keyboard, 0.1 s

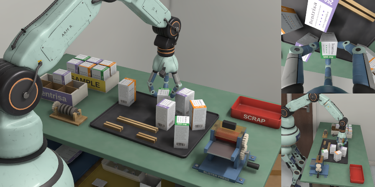R 87 749 1380, 0 100 0, -78 0 63, 53, tips 0 -34 147, 30 18 147, -30 17 147. Base. Camera 843, 0 48 88, 100 0 0

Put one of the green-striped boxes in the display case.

> r2 x17 thumb 0 2 -1 index -3 -2 -1 middle 2 -1 -1
